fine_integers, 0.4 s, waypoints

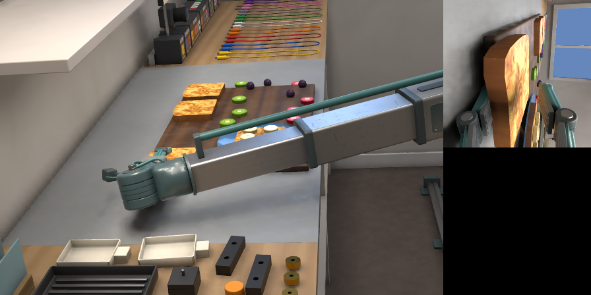R 859 79 887, 1 -97 -23, 0 -23 97, 45. Base. Camera 446 1508 1538, 18 -90 -39, -98 -15 -10
85865,7856,88653,18003,102,106,4524,0,0,0

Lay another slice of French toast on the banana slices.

85881,7878,88662,18001,98,104,1425,4,-19,0
